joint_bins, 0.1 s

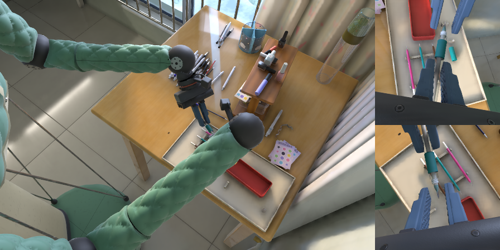R joints 9 1 -19 103 29 -107 104, 624 4 909, -10 39 -91, 97 25 0, 22. L joints 2 23 -23 111 55 -71 131, 605 77 904, 18 -68 -71, -97 -25 0, 11. Torso joints 934. Base. Camera 417 -333 1682, 15 46 -87, 96 -28 2

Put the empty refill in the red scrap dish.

128 128 128 128 128 128 128 36 128 128 128 128 128 128 128 0 128 128 128 128
